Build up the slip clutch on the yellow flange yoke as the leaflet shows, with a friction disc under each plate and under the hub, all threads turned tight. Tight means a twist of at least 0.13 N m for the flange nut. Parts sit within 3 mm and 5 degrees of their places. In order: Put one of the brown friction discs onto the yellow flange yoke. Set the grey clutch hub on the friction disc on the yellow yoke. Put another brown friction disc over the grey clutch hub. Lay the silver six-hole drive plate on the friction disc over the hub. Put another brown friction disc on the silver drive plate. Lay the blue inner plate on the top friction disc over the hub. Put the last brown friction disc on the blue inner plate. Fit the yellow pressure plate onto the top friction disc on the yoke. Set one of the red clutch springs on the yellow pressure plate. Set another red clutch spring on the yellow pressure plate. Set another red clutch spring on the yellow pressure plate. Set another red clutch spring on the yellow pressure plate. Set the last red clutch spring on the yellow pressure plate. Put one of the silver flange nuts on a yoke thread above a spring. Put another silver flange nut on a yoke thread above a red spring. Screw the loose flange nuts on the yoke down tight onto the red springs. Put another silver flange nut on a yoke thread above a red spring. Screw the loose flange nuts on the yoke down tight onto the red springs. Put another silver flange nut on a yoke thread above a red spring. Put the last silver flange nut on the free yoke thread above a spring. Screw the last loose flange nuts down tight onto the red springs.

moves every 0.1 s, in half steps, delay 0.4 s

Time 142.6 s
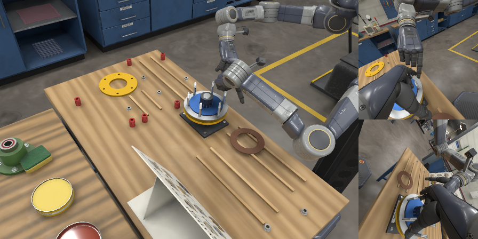C544 R553677500474596485539496408072t515488623i515605624m506544574r490540566l479539559e609643581 L561678476535592517540501408072t515512623i515395624m506456574r490460566l479461559e604655392

R506498498500504500500t500511502i500487502 L504498496500498500500t500486502i500507501
R508498495500510498500t500515502i500483502 L505498490500496500500t500481502i500512501
R512498493502518496500i500485501 L509498479500492500500t500484501
R516498493504524494500i500487500 L512498469500488500500t500488500i500498500
R519496489501530492500i499488500 L514496465500484502500t500486500
R521496487501534490500t500502498i500488500 L514496461500482502500t500485500
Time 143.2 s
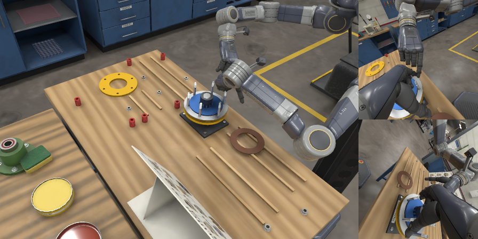C544 R554677500474596485538496408067t515490623i515602625m506544574r490540566l479539559e609643581 L561678476535592517540501409067t515509623i515398625m506456574r490460566l479461559e604655392

R519496487501534490500t500508499i500488500e505482512 L514496461500484500500t500487500
R519496487501534490500t499510500i500488500 L514496461500484500500t500491500
R519496489499534490500t499511500i500488500 L512498461500482500500t500492500e536504472
R521496489499534490500t500511500i500492500 L514498463500482500500t500493500
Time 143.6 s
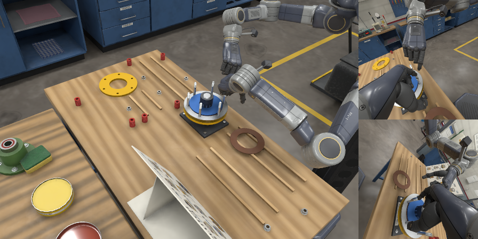C544 R557677498478597492518496402044t516504625i515582625m506544574r490540566l479539559e610643583 L563677469532593520550502413043t515486624i515399625m506456574r490460566l479461559e610658386

R521496489499534490500t500510500i500494500 L514496463500484502500t500500499i500504501
R519496489497534492500t500511500 L514496461500484502500t501489496i500519503m500500498r500499498l500500498
R519496489497534492500t500511500i500498500e500480502 L514498461500484500500t500499500i500504499m499500500r500500501l500500501
R521496489497534490500t501508498i502490497m500500499e500476504 L514498463500484500500t500503501i500501498m500500501r500500501l500500501
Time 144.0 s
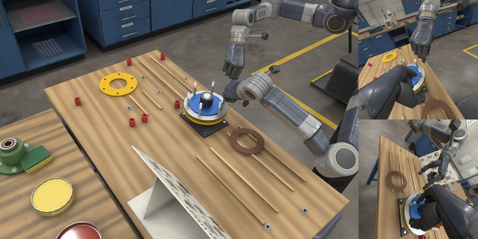C544 R561677495484599497492496400025t515515625i515566626m507544574r490540566l479539559e611639586 L565677460529592525561502421030t515473624i515400625m506456574r490460566l479461559e618660380

R521496489495534490500t500503500i500499500m500499500e498480498 L514498463500484500500t500505502m500500501
R519496489495534490500t500505499i500495499e498482500 L514496461500484500500t500501501i500506499
R519496489495534492500t501515496i502488496m500500498r500500498l500500498e498480498 L514496463500484500500t500498500i500510499e518504495
R521498491493534492500t500501500i500501500m499500500r500501500l501500500e498486496 L514496463500482500500t500497500i500511500e537506488
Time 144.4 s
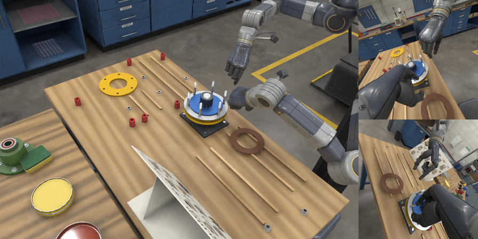C544 R566676492490600499466496406009t515529625i515562626m507544574r490540566l479539559e612635587 L567676452525593529571503429019t515468623i515412627m506457574r490460566l479461559e627662375

R519496491493534492500i499508502m500500501r500500501l500500501e496488496 L514496461500482502500i500512500e543502489
R521498491493534492500e493490492 L514498463498484502500i500512500
R521502489493534492500l500500501e491494491 L512502467500486500500i500512500
R519506489492534493500 L510506471500488500500t500498499i500509499
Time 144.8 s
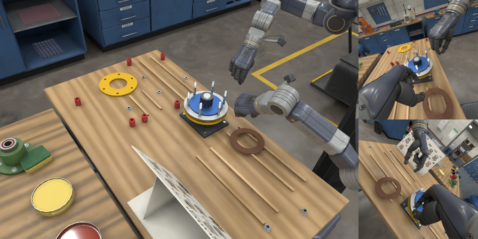C544 R569676490496600498445496416000t516536623i517553623m507543573r490540565l478539559e611630587 L569676444521593531578503438019t515470624i515416625m506457574r490460566l479461560e636664372

R517516489492534495500 L505516482500492500500t501482494i502516495m500500498r500500498l500500498
R517524487494534494500 L501524492500496500500t500501500i500503500m500499500r499500500l500501500
R517530485492534495500 L500528496498498500500t500497499i500505499m500500499r500500499l500500499
R515534483492534497500e482524473 L498532498t501488495i502515495m500500498r500499498l500499498
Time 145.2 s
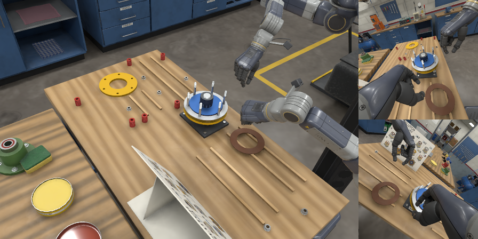C544 R574675487500600493425496433004t515533624i516561625m507543574r490540566l478539560e610628586 L572676436516593534585504448010t515468624i515431625m506457574r490460566l479461560e645665370

R515536485492534497500 L498534500t500502501i500499501m500500501r500500501l501500500
R517534485490534497500 L498534500t501495499i501504499m500500499r500500499l501500500
R517534485490534497500 L498532502t500510503i499493503m500500502r500500502l500500501
R517534485490534499500 L498532502t499509502r500500501l500500501e509512509
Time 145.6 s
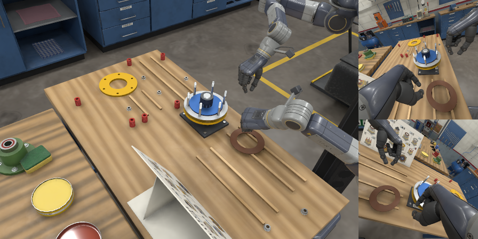C544 R577681483502599486409496458005t515532624i516561625m507543574r490540566l478539560e608632582 L572682433515593534588504452000t516462622i516442623m506456573r490460565l478461559e650668372

R517534485492534501500 L498534500e508510507
R519534485492534501500 L498534500e509514509
R517534485490534501500 L498532500e507516510
R517536485490534501500 L498532500e507514510
